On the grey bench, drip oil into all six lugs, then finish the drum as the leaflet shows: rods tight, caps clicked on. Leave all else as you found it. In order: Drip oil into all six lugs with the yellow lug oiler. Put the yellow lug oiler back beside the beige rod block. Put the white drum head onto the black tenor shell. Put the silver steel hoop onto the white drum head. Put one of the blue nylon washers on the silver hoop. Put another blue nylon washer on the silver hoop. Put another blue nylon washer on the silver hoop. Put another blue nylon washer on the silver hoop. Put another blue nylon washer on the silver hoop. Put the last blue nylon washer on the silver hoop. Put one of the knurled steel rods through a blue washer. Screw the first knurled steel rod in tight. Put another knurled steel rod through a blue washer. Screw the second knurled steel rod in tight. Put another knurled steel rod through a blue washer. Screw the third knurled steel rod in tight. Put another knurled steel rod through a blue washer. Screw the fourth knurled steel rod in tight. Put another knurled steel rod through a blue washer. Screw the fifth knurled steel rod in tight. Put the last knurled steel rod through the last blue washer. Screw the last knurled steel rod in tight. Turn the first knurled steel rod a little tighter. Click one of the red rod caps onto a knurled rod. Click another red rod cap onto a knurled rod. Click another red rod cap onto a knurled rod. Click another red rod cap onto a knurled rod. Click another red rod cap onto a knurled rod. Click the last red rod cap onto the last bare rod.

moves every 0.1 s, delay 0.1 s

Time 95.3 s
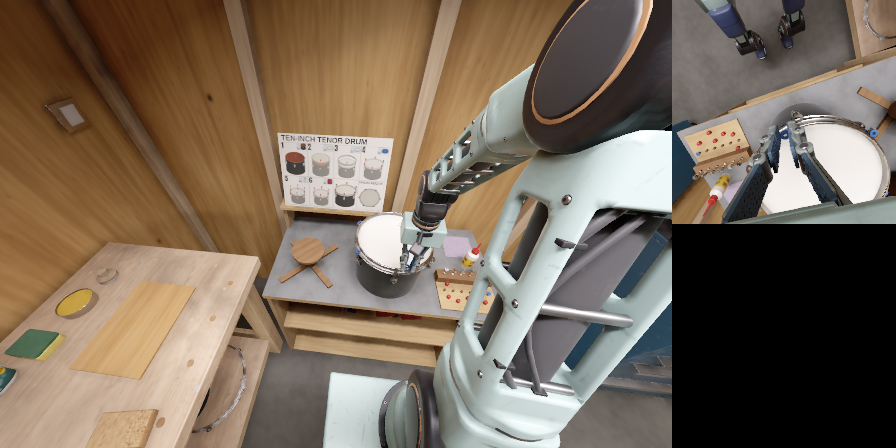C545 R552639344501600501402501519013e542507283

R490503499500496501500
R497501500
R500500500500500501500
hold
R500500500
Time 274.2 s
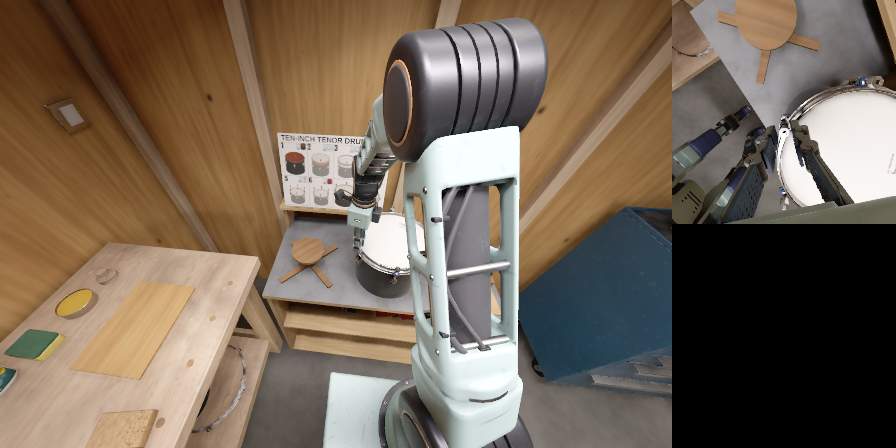C546 R518642366500600500537500593023e523516300

R500500500500441501500
R500500500500442501500
R500500500500442500500
R500500500500441500500
R500500500500441500500
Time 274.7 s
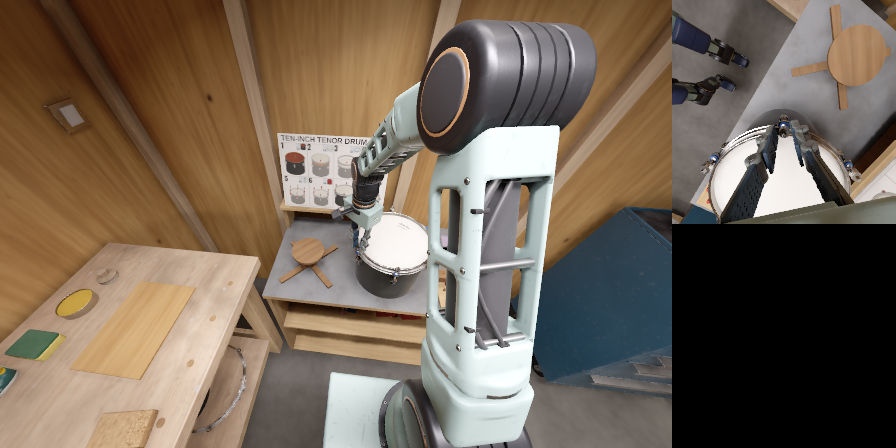C546 R518643366500600501426500567023e532515301

R500500500500442500500
R500500500499442500500
R500500500499441500500
R500500500500441500500
R500500500500442500500
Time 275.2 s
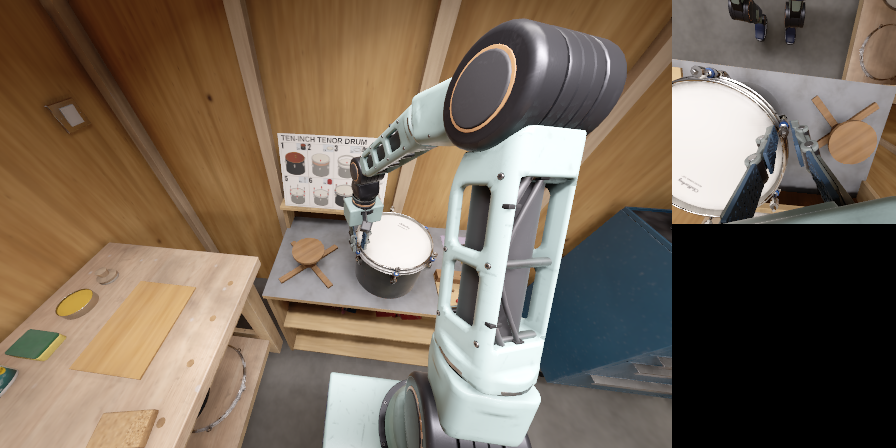C546 R518643366500600500407500463023e539516303

R500500500500441500500
R500500500500441500500
R500501500500441500500
R500501500500442500500
R500500500499441500500
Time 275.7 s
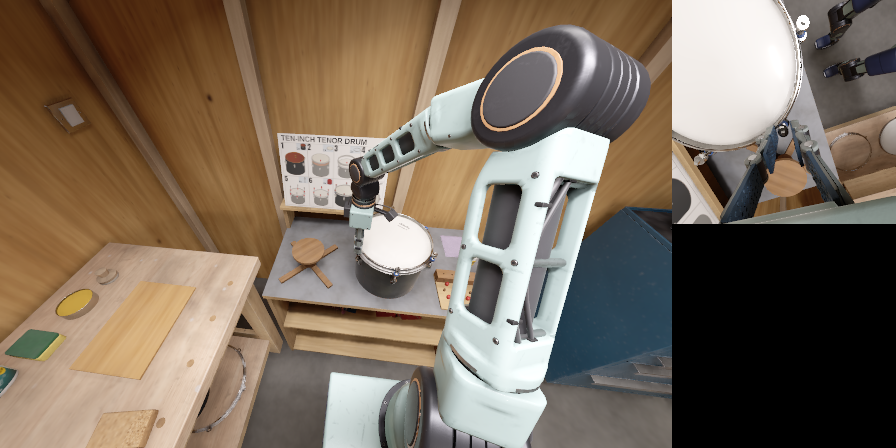C545 R518643366500600500490501401023e548518304

R500500499499441500500
R500500500500441501500e523510504
R500500500500441501500
R500500500500442500500
R500500500500442500500
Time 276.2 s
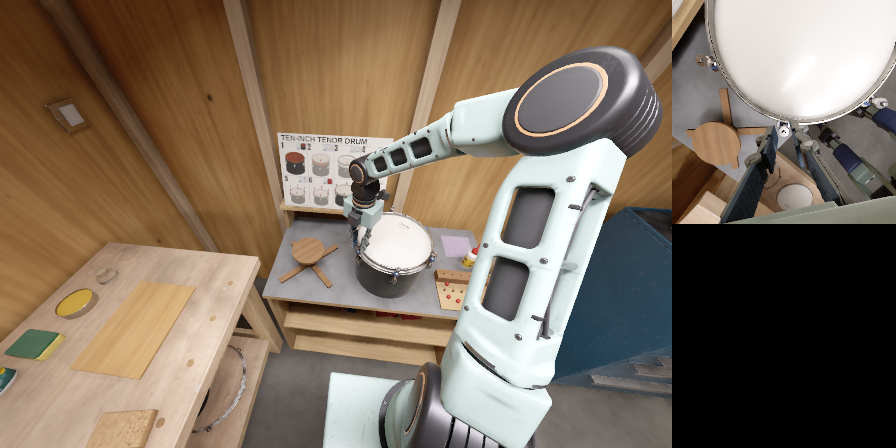C546 R518642366500600500578500438023e559523306

R500500500500454500485
R501500501500478500500
hold
hold
hold
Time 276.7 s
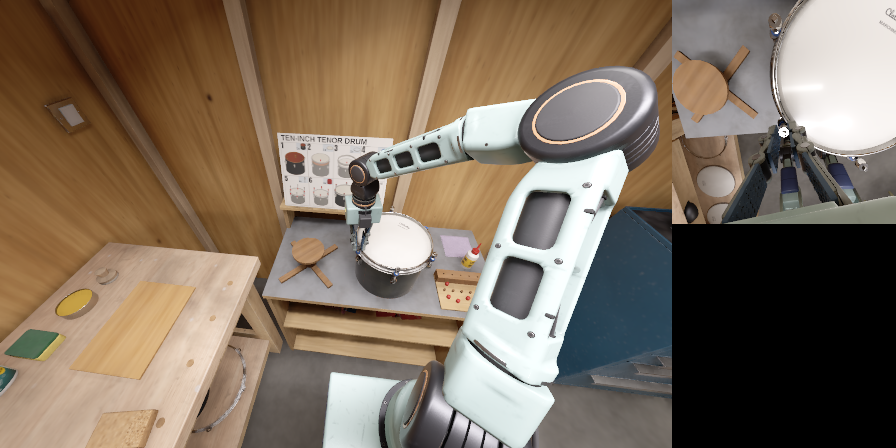C546 R518642366501600500600499507015e565526308

hold
R499501500500513500500
R499501500500536500500
R499501500500553500500
R500501500500558500500
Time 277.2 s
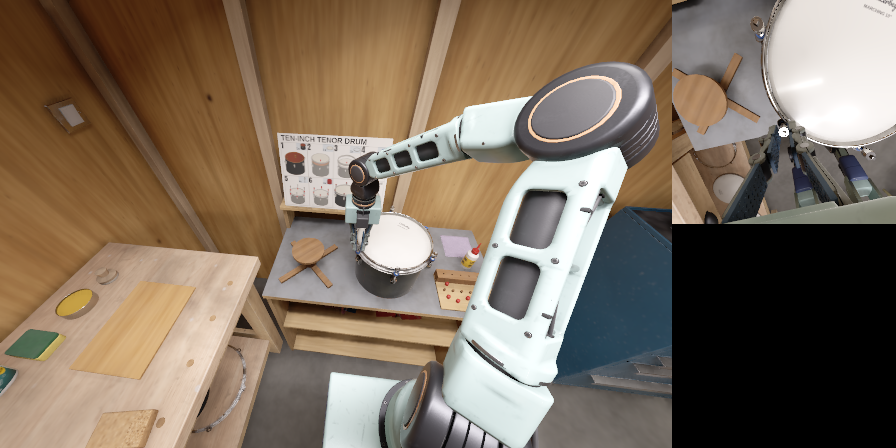C545 R518642366501600500598499482015e562525308

R500501500500558500500
R500501500500558500500
R500501499500559499500
R500501499500559499500
R500501499500558499500e484495497
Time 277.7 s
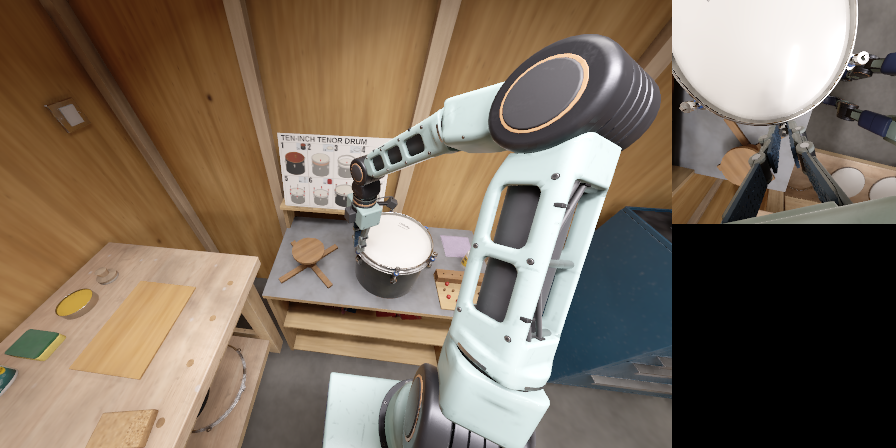C545 R518642366500600500529500404015e551519305

R500501499500558500500
R500501499499559500500
R500501499499559500500
R500501499499559500500
R500501499500558500500
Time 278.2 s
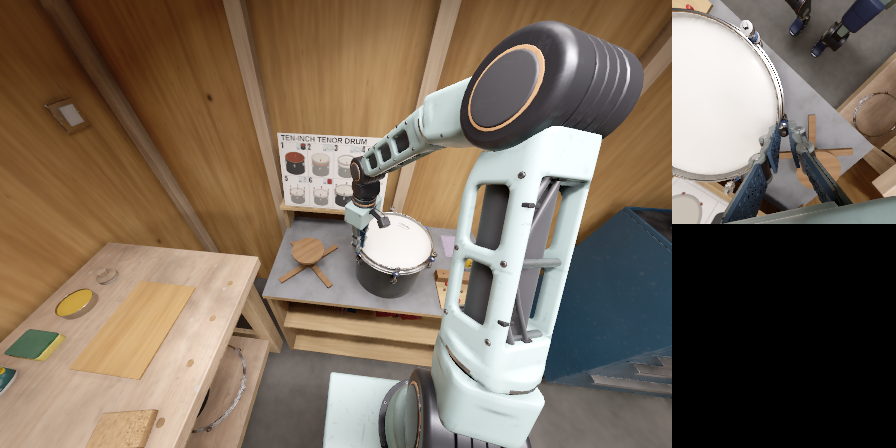C546 R518642366500600500428500431015e543517303

R500501499500558499500
R500501499499558499500
R500501499499559500500
R500501499500559500500
R499501499500559500500
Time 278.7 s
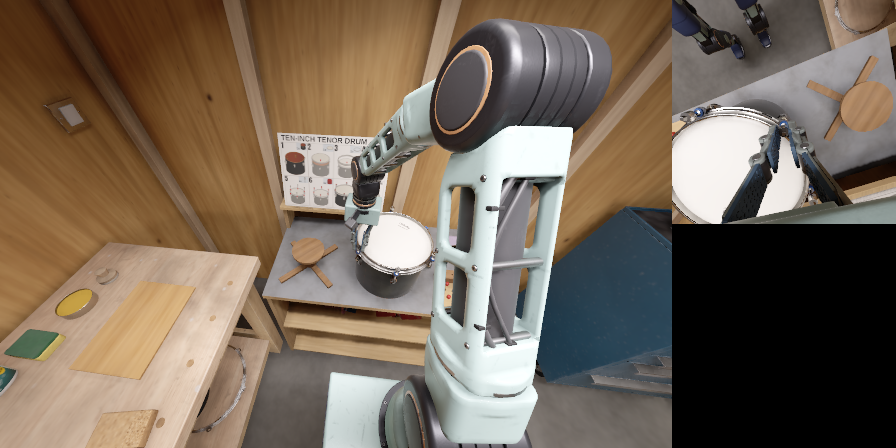C546 R518642366500600500406500533015e534516302

R499501499500558500500
R499501499500559500500
R499501499500558499500
R499501499499558499500e488501499
R499501499499558500500
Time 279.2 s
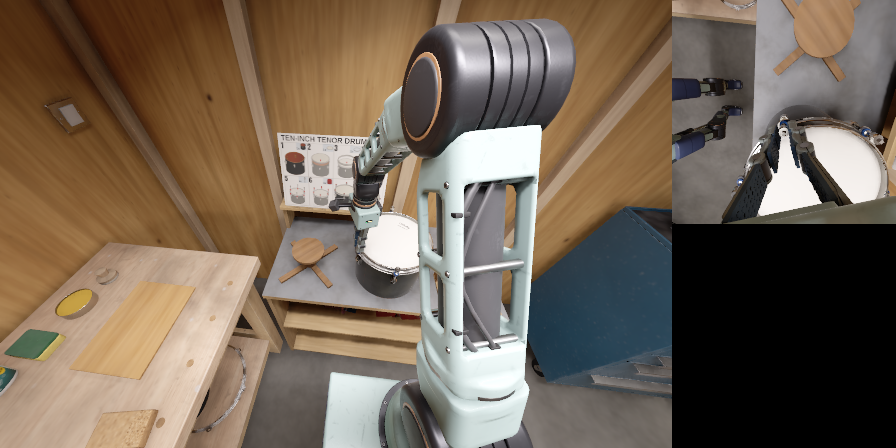C546 R518643366500600501487499599014e526515300

R499501499500558500500
R499501499500559500500
R499501499500546500500
R499501499500523500500
hold
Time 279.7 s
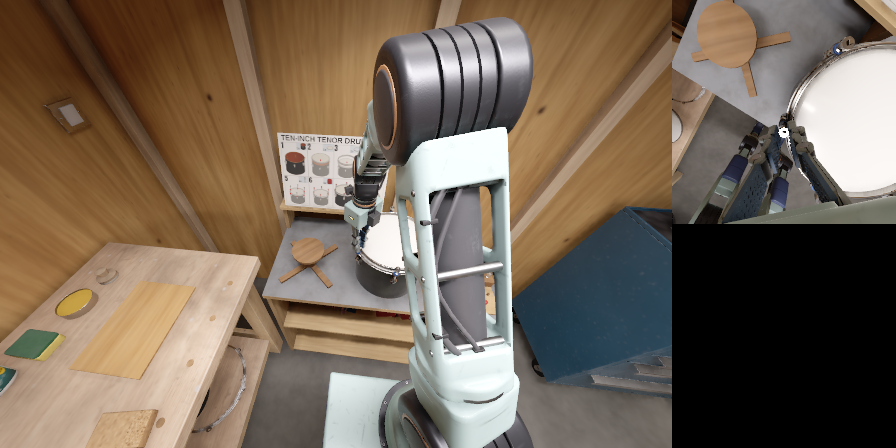C546 R518643366500600500578500563014e519516299

hold
R500501500499499500510
R500501500499499500508
hold
R500500500
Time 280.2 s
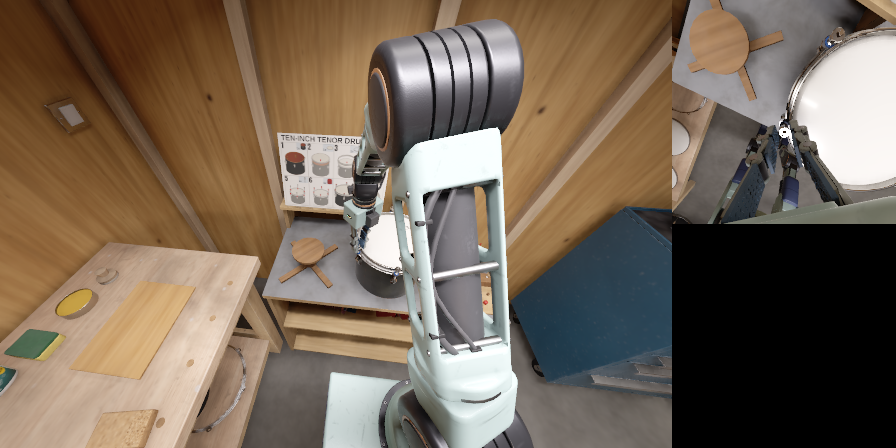C546 R518643366500600500581500558020e519516300

R500500500501496500500
R500500500500475500500
R500500500500453500500
R500500500500444500500
R500499500500442500500
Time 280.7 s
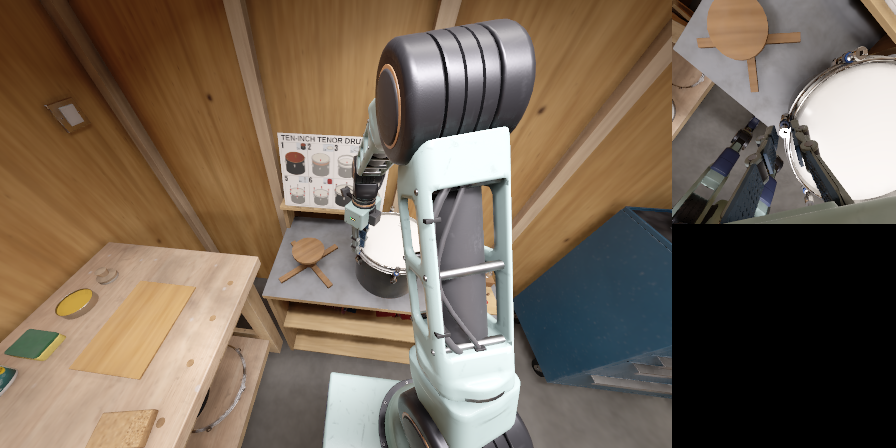C545 R518643366500600500564500577023e521516300

R500499500500441500500
R500500500500441501500
R500500500500441501500
R500500500500441500500
R500500500500442500500
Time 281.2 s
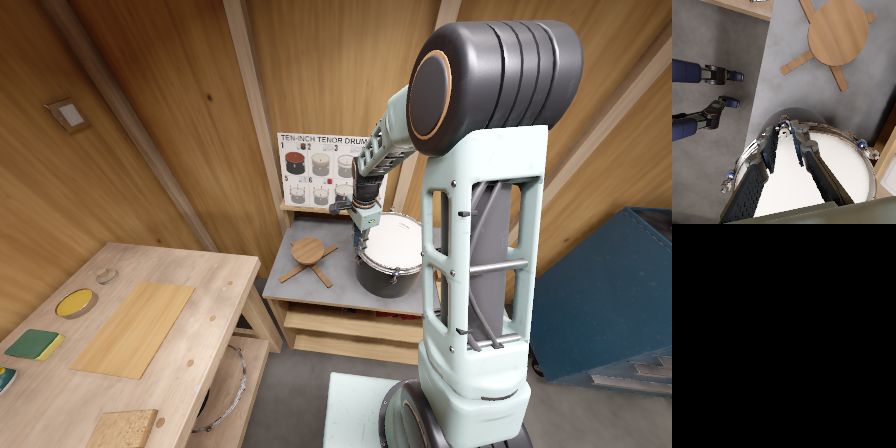C546 R518643366500600500451499587023e529515301

R500500500499441500500
R500500500500441500500
R500500500500441500500
R500500500500442500500
R500500500500441500500e519503505
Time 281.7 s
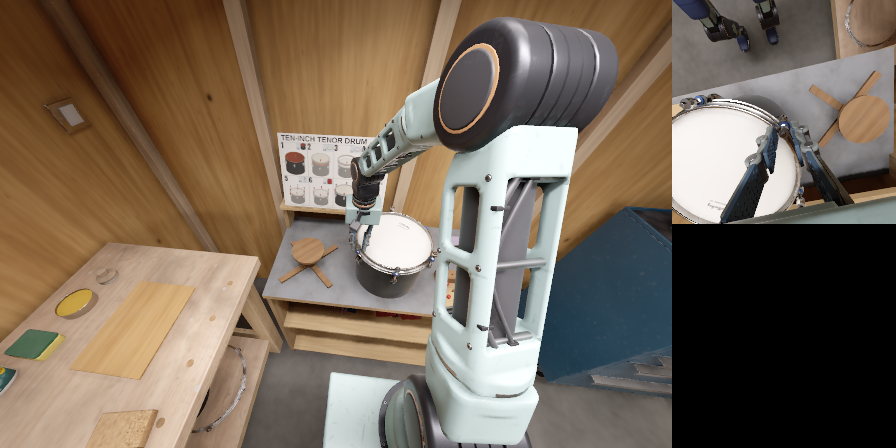C546 R518643366500600501400500507023e536516302

R500501500500442500500
R500501500500441500500
R500500500499441500500
R500500500499442500500
R500500500500442500500
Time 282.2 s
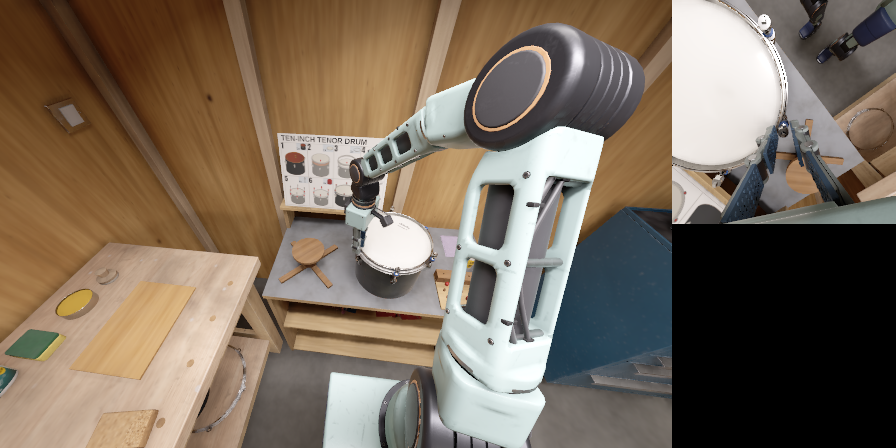C546 R518643366500600500459500409023e546518304

R500500500500442500500
R500500500500441500500
R500500501500441501500
R500500499500441501500
R500500500500441500500
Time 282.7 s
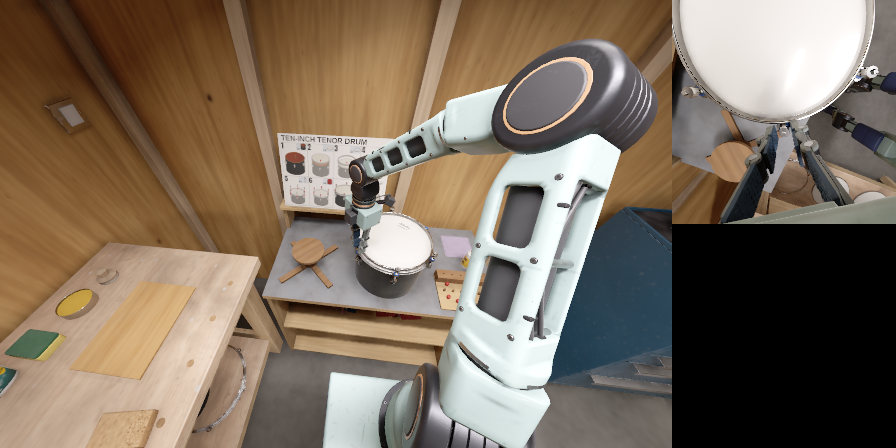C546 R518643366500600500562500422023e555521306

R500500500500441500500
R500500500500445500485
R500500500500467500500
R499501500500488500500
hold
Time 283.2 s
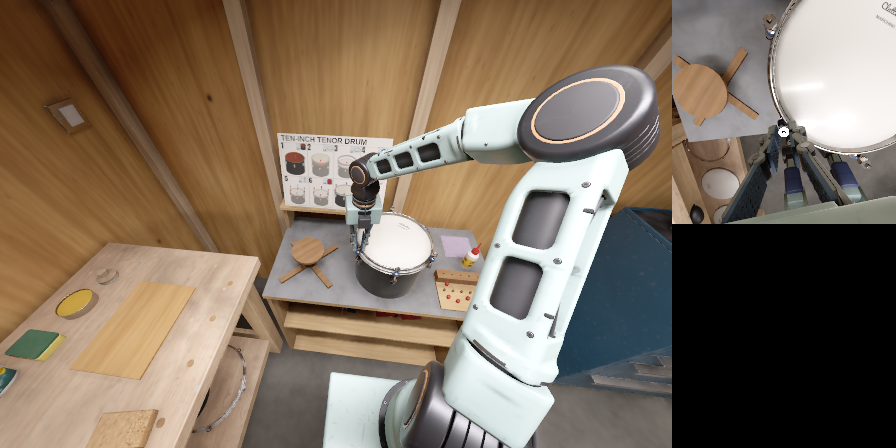C546 R518643366500600500600500503016e564526308

R499501500500504500500
R499501500500525500500
R499501500500547500500
R500501500500557500500e483491495
R500501500500558500500
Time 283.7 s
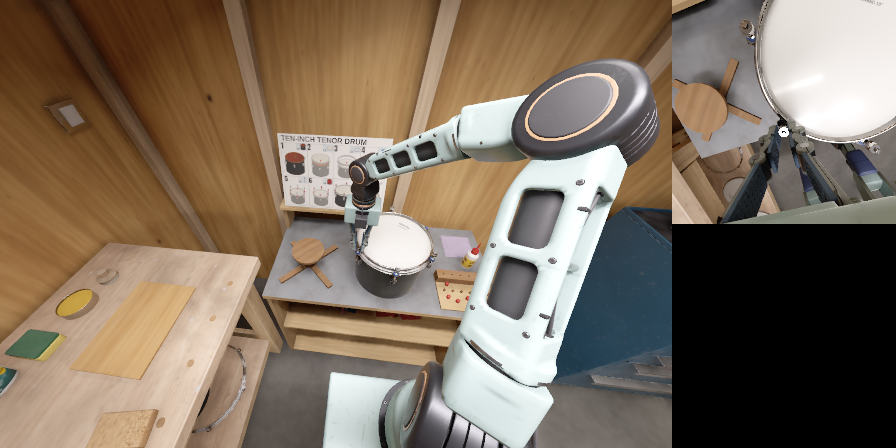C545 R518643366500600500598500482014e561524307

R500501500500559500500
R500501500500560500500
R500501500500560499500
R500501500500559499500
R500501499500559500500
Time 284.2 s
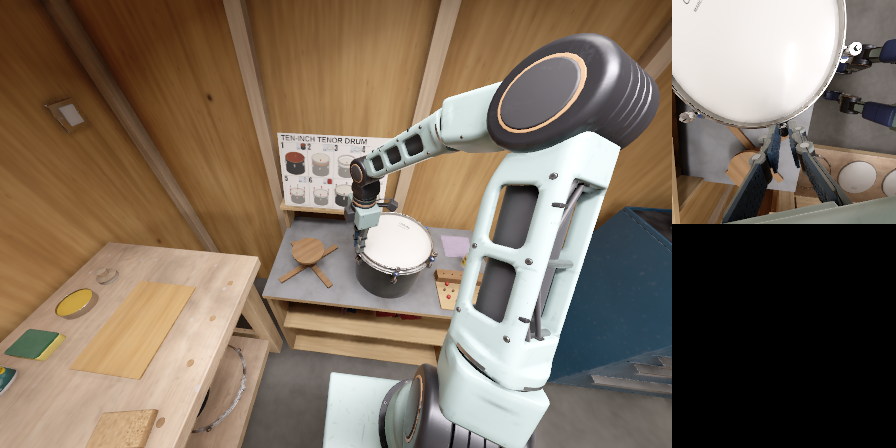C545 R518642366500600500529500404014e551519305

R500501499500559500500
R500501499499558500500
R500501499499558500500
R500501499499558500500
R500501499500559500500
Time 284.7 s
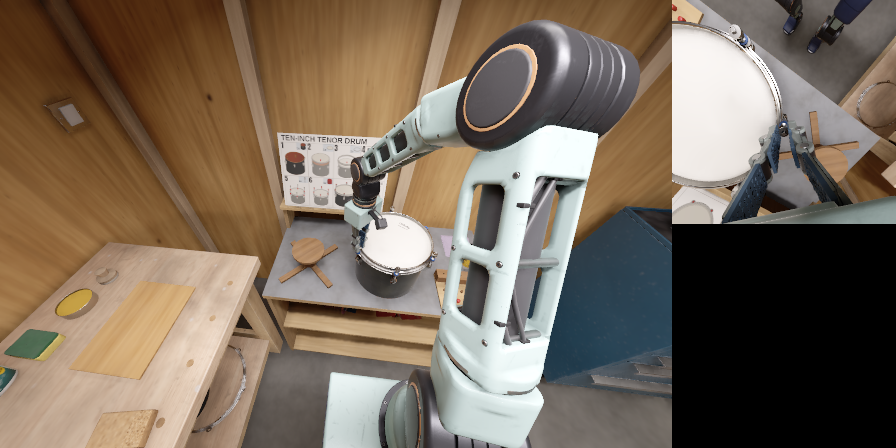C546 R518643366500600500421500439014e541517303

R500501499500559499500
R500501499499558500500
R500501499499559500500e488499499
R499501498500559500500
R499501499500559500500
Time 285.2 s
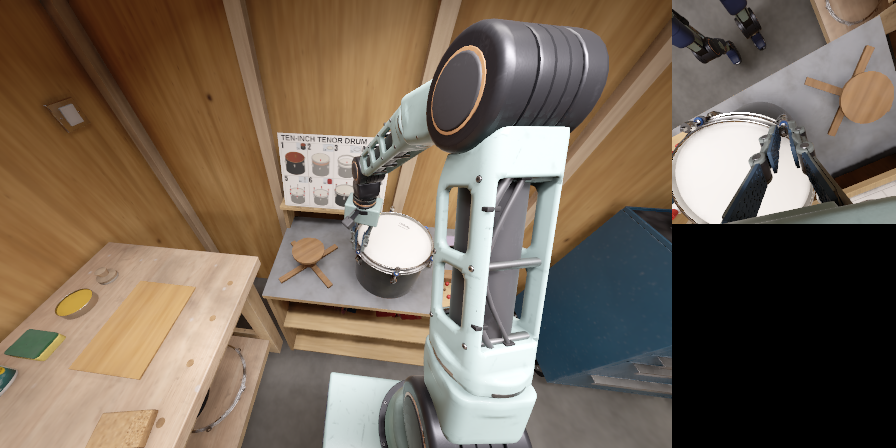C546 R518643366500600500410499543014e533516301

R499501499499559500500
R499501499499558500500
R499501499500558500500
R499501499500558499500
R499501499500558499500
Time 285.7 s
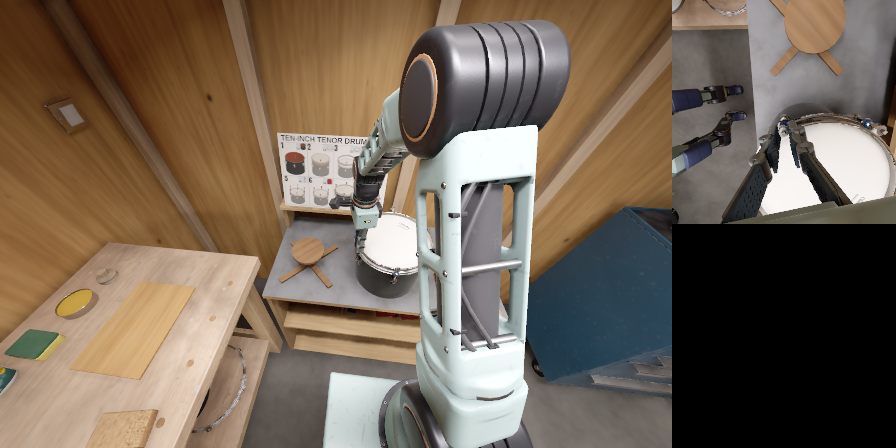C546 R518643366499600500498500600014e525516300

R499501499500559500500
R499501500500556500500
R499501500500534500500
R499501500500512500500
hold
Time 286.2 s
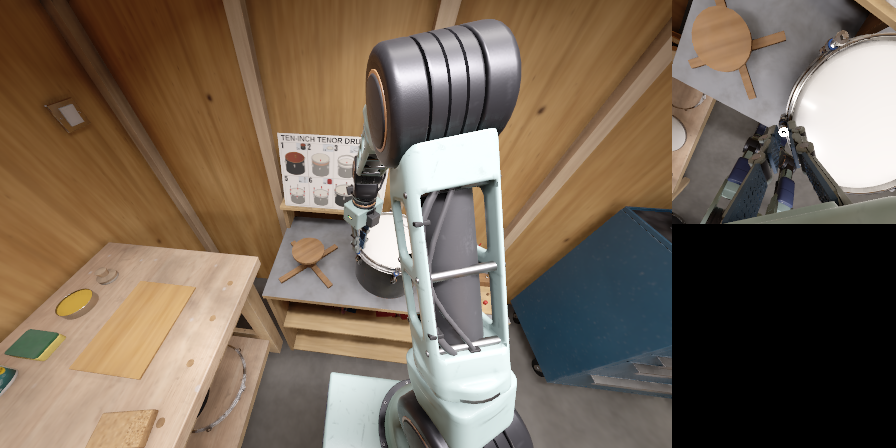C545 R518643366500600500579500562014e518516299

hold
R499501500500499500510
R499501500500499500508
hold
hold
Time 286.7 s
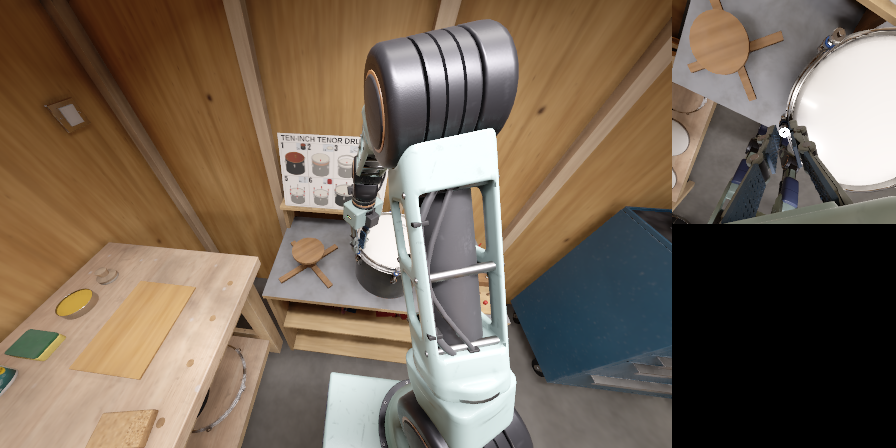C546 R517643366500600500581500558022e518516299

R501500500500496500500
R501500500500476500500
R500500500500454500500e516498502
R500500500500443500500
R500499500500441500500
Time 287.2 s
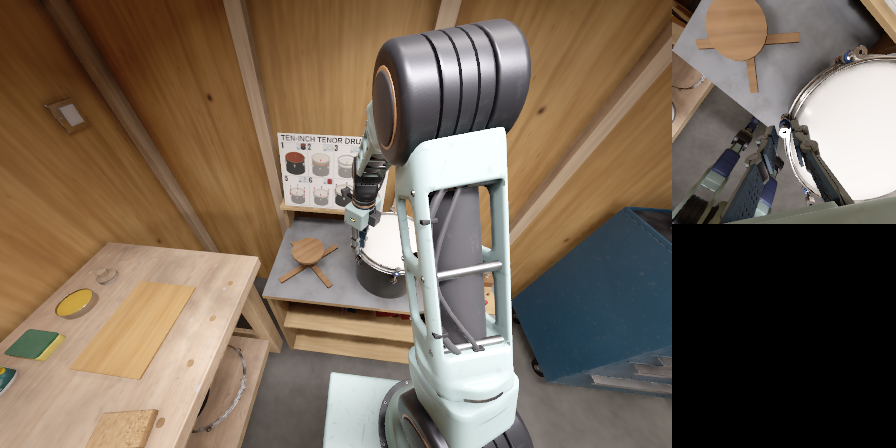C546 R518643366500600500556500583023e521516300

R500499500500441500500
R500500500500441500500
R501500500499441500500
R500500500499441500500
R500500500500441501500
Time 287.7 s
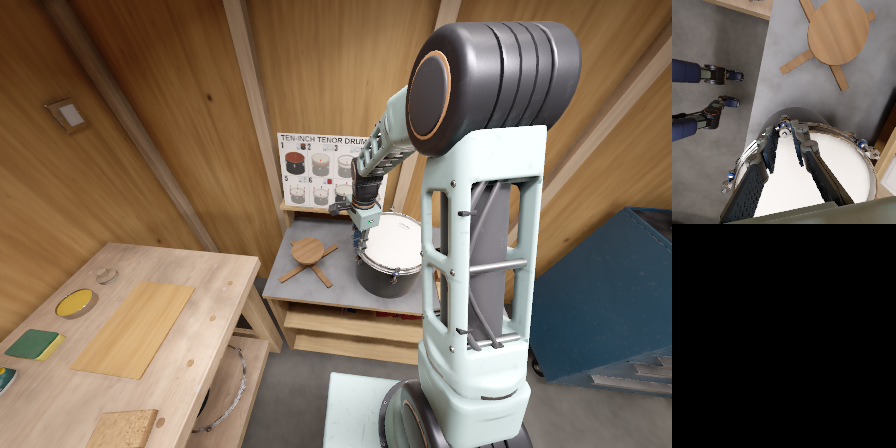C546 R518643366500600500451500587023e529515301

R500500500500441501500
R500500500500441500500
R500500501500442500500
R500500500500442500500
R500500500500442500500
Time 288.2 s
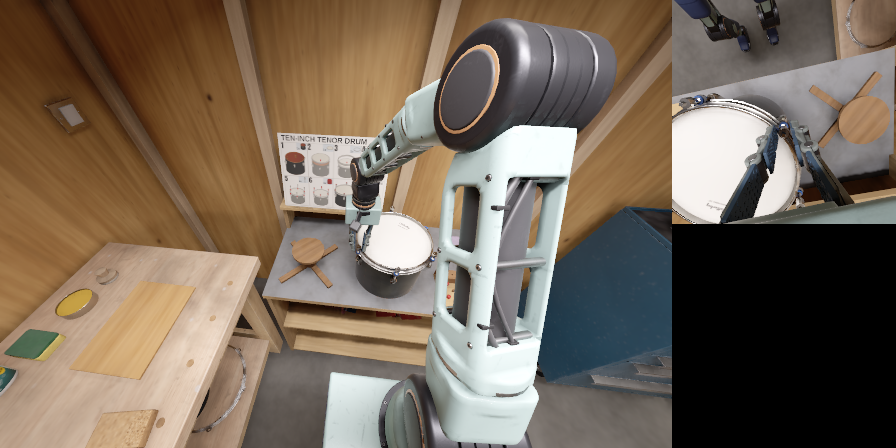C546 R518643366500600500400500495023e537516302

R500501500500442500500
R500500500500441500500
R500500500500441500500
R500500500500441500500e520506505
R500500500500441500500
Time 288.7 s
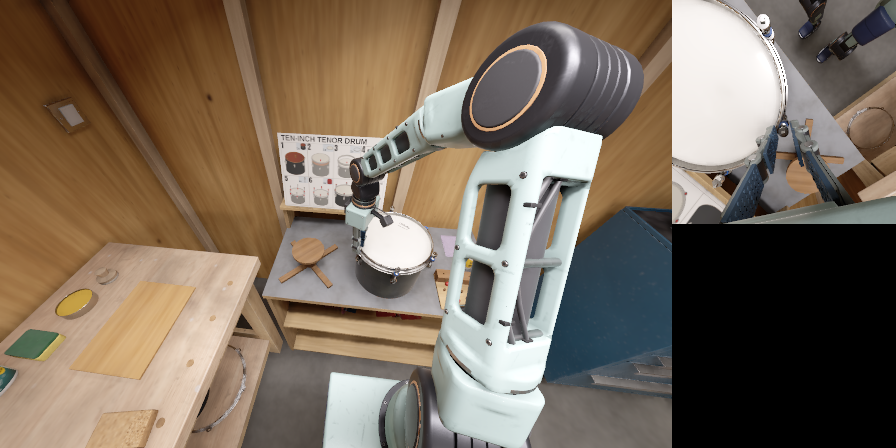C546 R518643366500600501458501409023e545517304

R501500500500441500500
R500501499499442500500
R500500500500442500500
R500500501500441500500
R500500500500441500500
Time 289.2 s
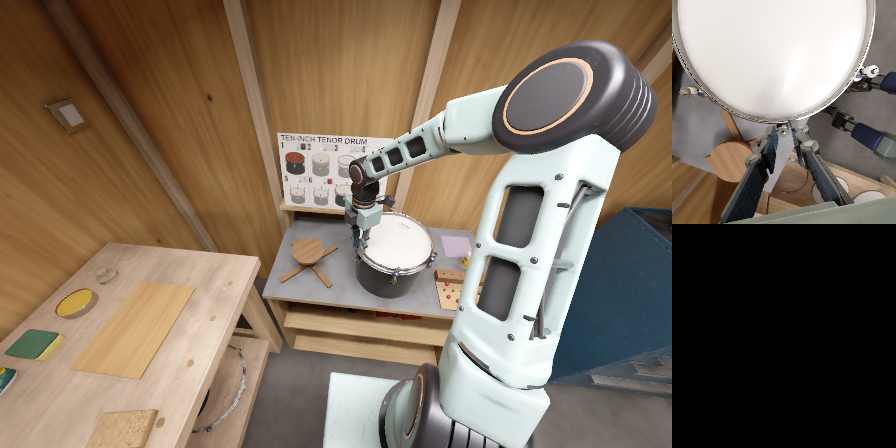C546 R518643366500600500562500422023e555521306

R500501500500442500500
R500500500500446500485
R500500500500466500500
R500500500500488500500
hold
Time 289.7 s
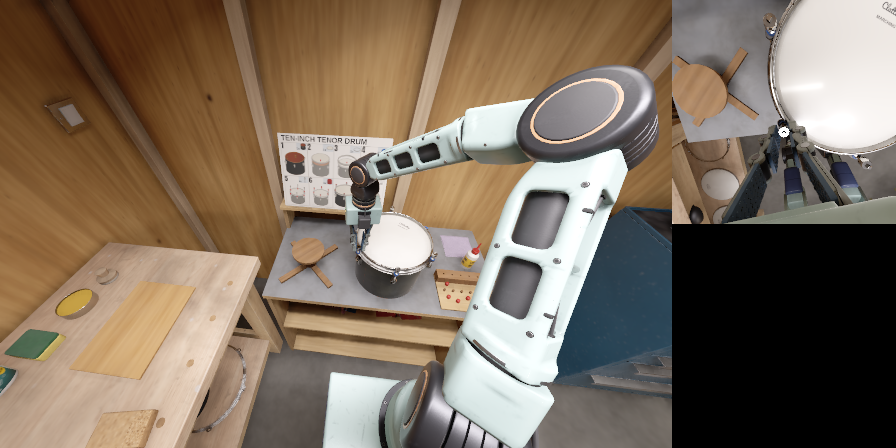C546 R518643366501600500600499505015e564526308

R499500500500504500500
R499500500500525500500
R499500500500547500500
R500500500500557500500
R500500500500559500500e483491496
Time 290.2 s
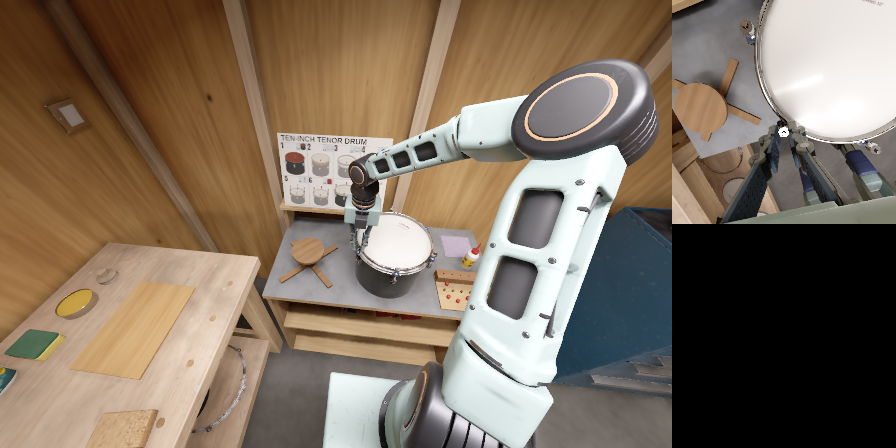C546 R518643366501600500598499483014e561524307

R500500500500559500500
R500500500500559500500
R500500500500559500500
R500500500500558500500
R500500499500558499500
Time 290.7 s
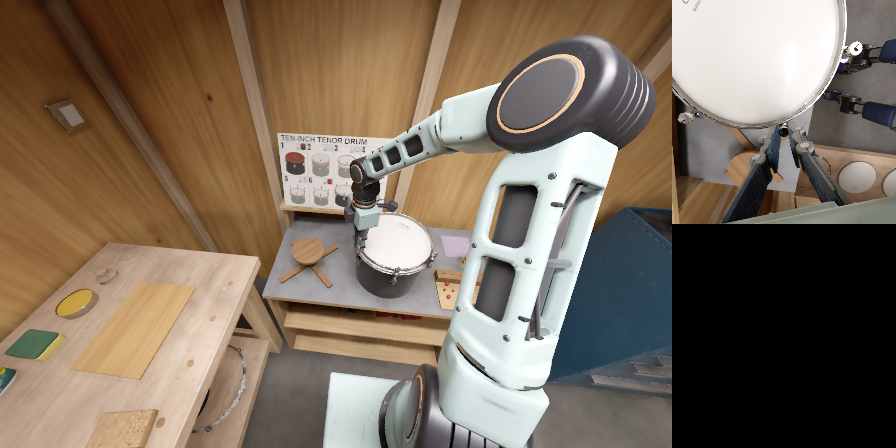C546 R518643366500600500529500404014e551520305

R500500499500559499500
R500500499500559500500
R500500499500559500500
R500500499499558500500
R500500499499559500500
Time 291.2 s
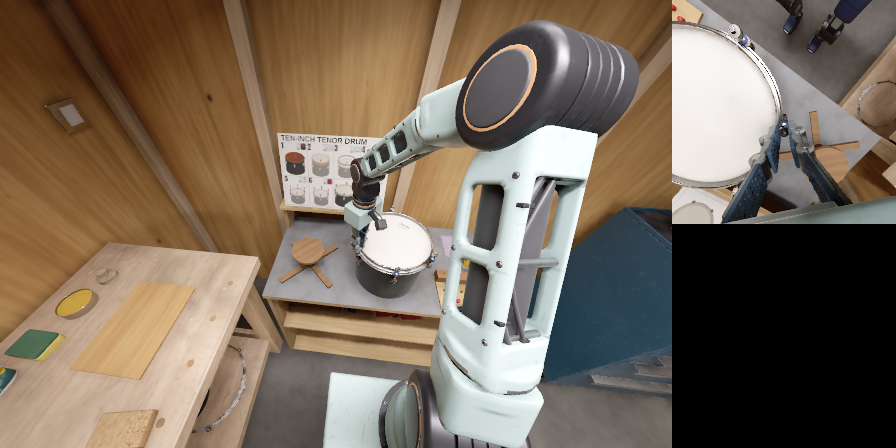C546 R518643366500600501421500439014e541517303

R500500499500559500500
R499501499500560500500
R500501499500559500500
R500500499499559500500
R500500499499559500500e488500499
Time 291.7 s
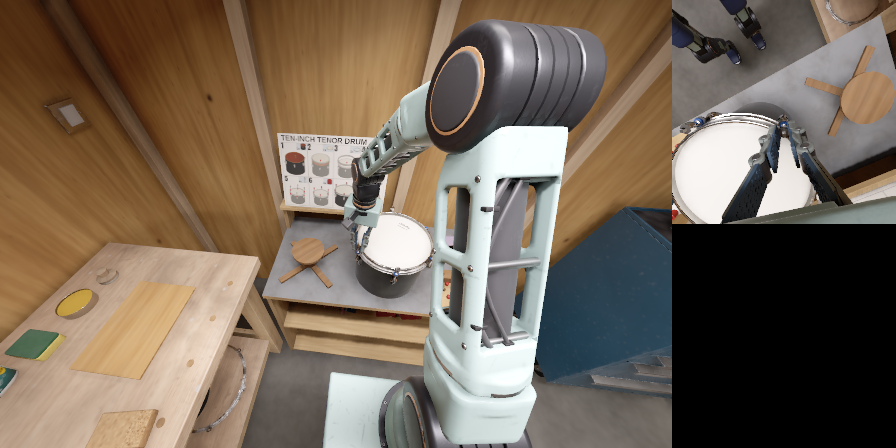C546 R518643366500600501410499543015e533516302

R500500500500559500500
R500500500500559499500
R500500500500560499500
R500500500500560500500
R501500499500558500500
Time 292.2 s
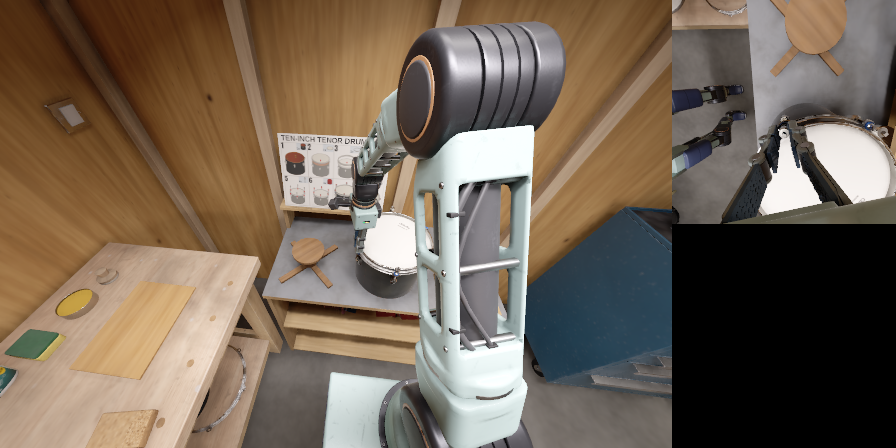C546 R518643366500600500498500600015e525516301

R501500499500558500500
R500500499500556499500
R500500499500535499500
R500500499500512500500
hold
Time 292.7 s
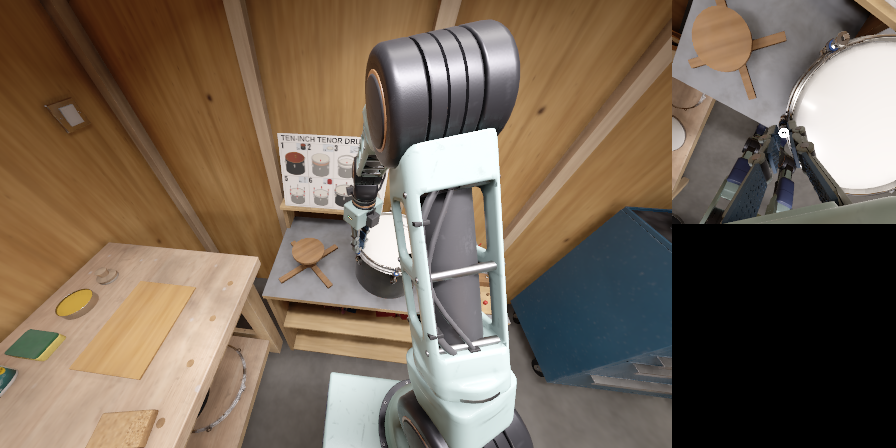C546 R518643366500600500580500560015e518516299

hold
R500500500499500500516
hold
hold
hold
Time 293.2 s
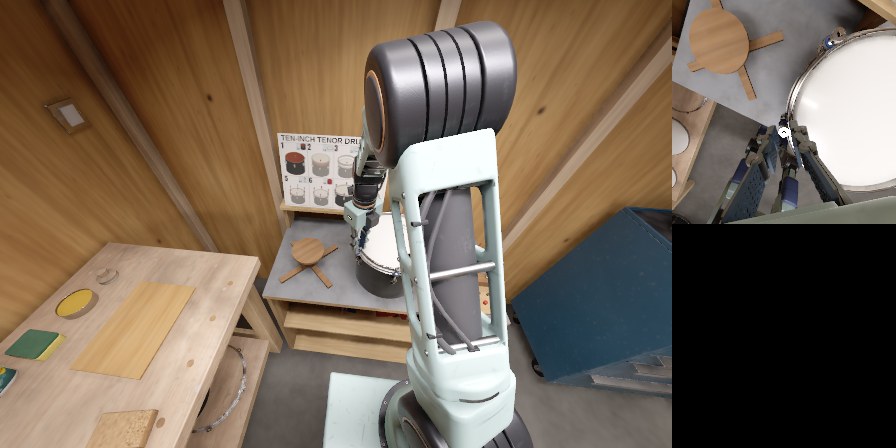C546 R518643366500600500581501559025e518517300

hold
hold
R500495500
R500486500
R507477500500490500494
R522470500500473500500
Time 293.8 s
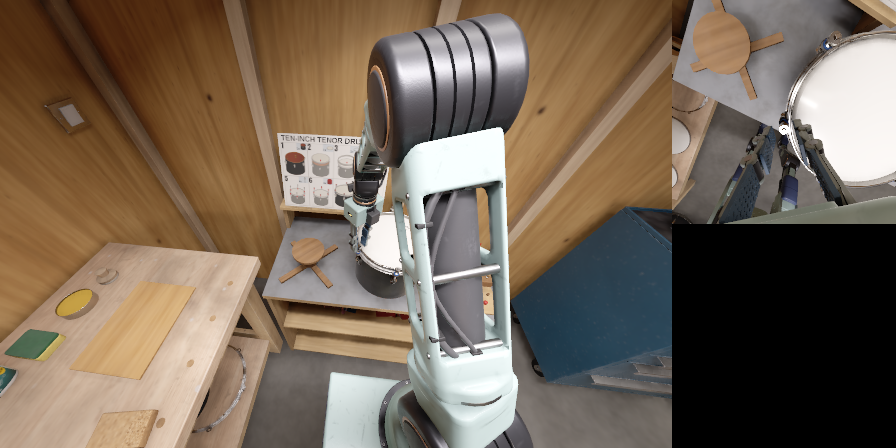C546 R518639366500600500580501560031e518516298

R539475500500459500500
R554490500500452500500
R562502500500449500500
R564505500500448500500
R564505499500448500500
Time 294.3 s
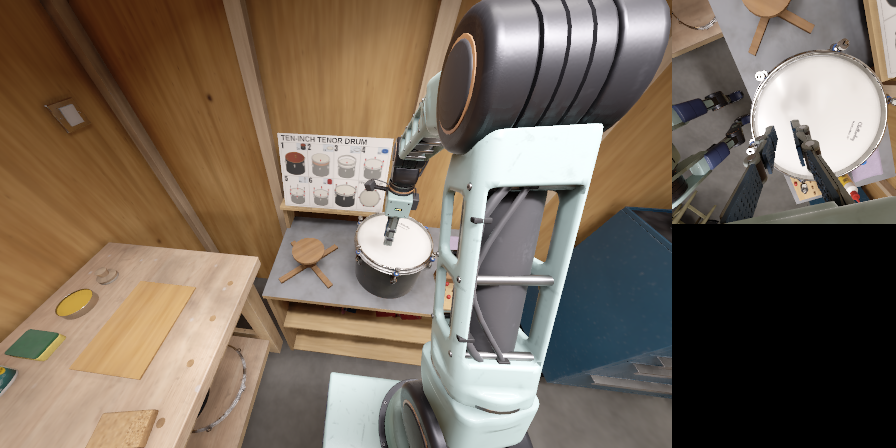C546 R544632366500600501511500599025e531512294

R564505499500447500500
R564507500500447500500
R564510500500447499500
R561516499500448499500
R560523499500447499500
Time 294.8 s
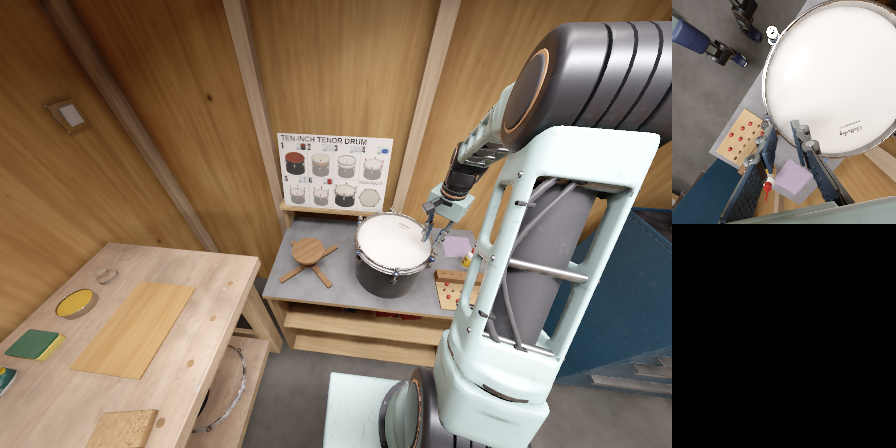C546 R578636366499600500423500564025e549515299

R558528500500448500500
R556530500501447500500e548525507
R555531499501447500500e549527503
R556531499501448499500
R556532500501447499500
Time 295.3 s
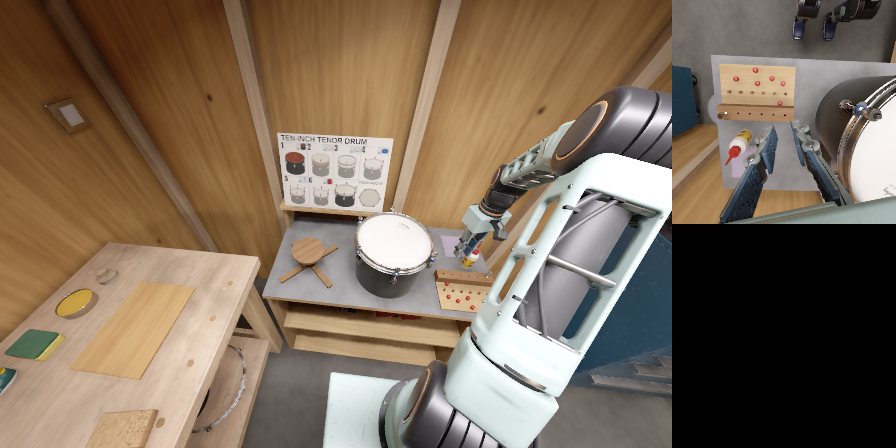C546 R606650366499600500402499481025e574528304

R555532500501447500500
R555531500501449500500
R554531500501450499500
R545526500501457499500
R531518500501470499500
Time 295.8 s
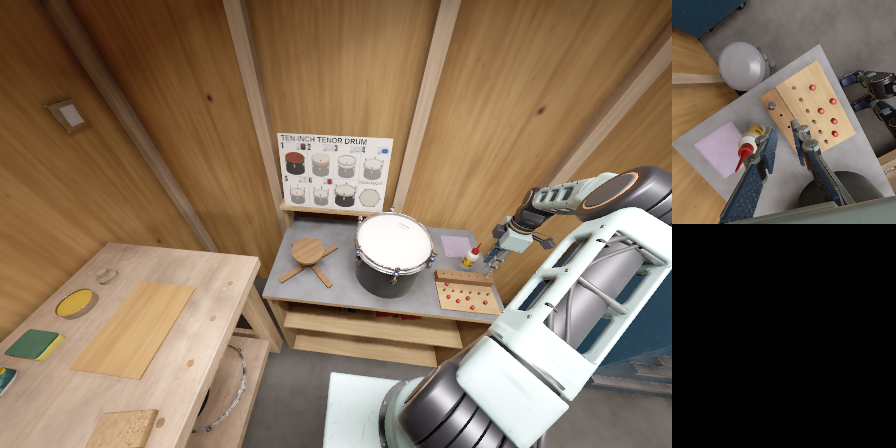C546 R639668365499600500467499406025e598550303

R517509501501483499500
R506503501
hold
R499500500500500499500
hold
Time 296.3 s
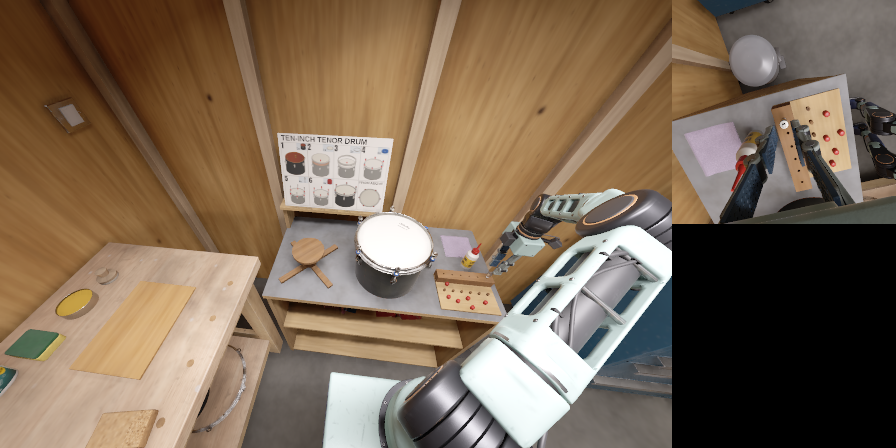C546 R646672365499600500488500401025e604559302

R499503501
R500509501
R500515501
R500517500
R500515500
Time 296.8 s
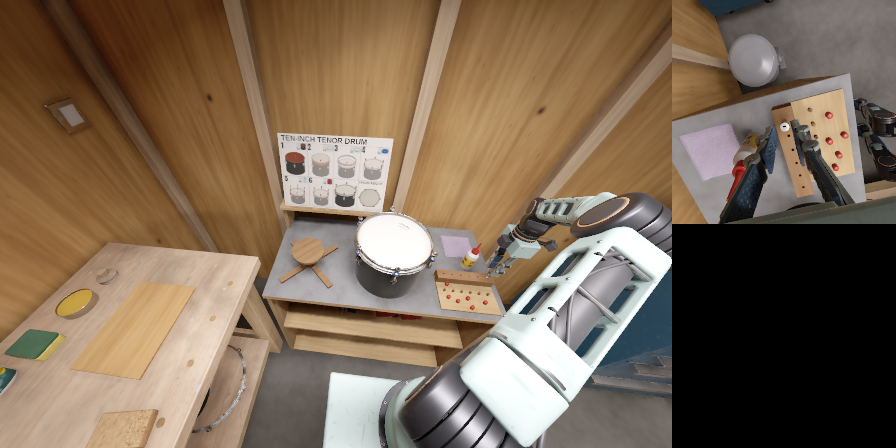C546 R645677366500600500488500401025e604561303

R500513500
R500510500
hold
hold
R499500500500500500483
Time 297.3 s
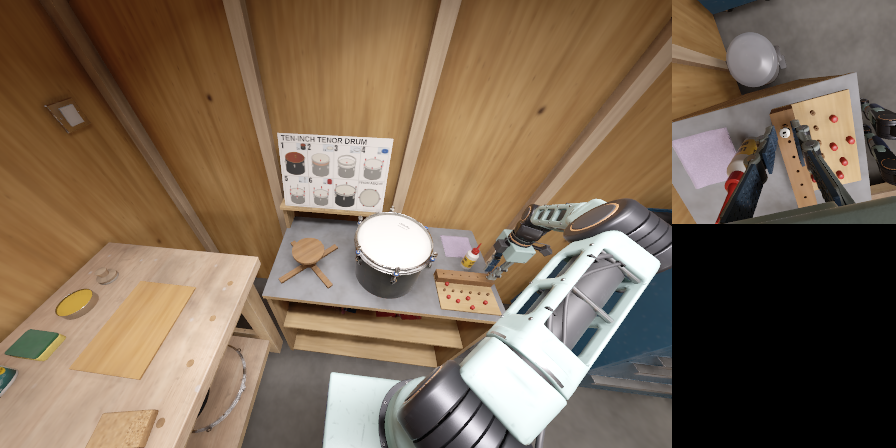C546 R645681366500600500488500401025e605564304

hold
R500500500
hold
hold
hold
